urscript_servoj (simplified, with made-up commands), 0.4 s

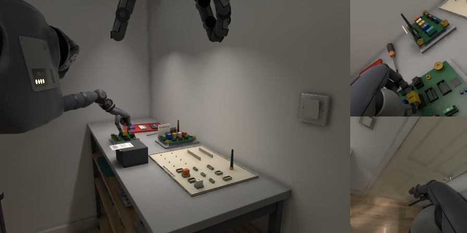R joints 118 73 -77 131 91 -95 58, 400 -269 454, 0 0 -100, 100 0 0, 96, tips 15 -12 123, 21 106 124, 4 106 125, -13 107 122, -28 104 102. L joints -42 29 63 95 68 -59 -28, 195 670 67, 4 1 -100, -92 -40 -4, 6, tips 15 -33 124, 16 -63 125, 7 -45 63, -10 -43 56, -22 -42 51. Torso joints 820. Base. Camera 390 -574 414, 6 97 -21, 100 -6 0
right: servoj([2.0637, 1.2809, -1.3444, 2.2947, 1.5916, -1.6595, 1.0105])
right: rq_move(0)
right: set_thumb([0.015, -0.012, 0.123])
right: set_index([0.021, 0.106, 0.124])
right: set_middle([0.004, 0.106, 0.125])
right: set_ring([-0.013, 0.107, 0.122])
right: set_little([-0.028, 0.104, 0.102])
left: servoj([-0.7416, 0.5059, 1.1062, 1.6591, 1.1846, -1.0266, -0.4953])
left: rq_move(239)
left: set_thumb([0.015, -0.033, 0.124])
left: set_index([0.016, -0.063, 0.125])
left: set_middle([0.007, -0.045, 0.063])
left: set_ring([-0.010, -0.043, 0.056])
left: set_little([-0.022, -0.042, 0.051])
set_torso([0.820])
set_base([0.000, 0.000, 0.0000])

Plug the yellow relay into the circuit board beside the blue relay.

right: servoj([2.0639, 1.2822, -1.3441, 2.2954, 1.5921, -1.6594, 1.0100])
left: servoj([-0.7395, 0.5020, 1.1038, 1.6565, 1.1826, -1.0208, -0.4988])
left: rq_move(255)
left: set_thumb([0.019, -0.064, 0.110])
left: set_index([0.021, -0.032, 0.111])
left: set_little([-0.022, -0.042, 0.050])
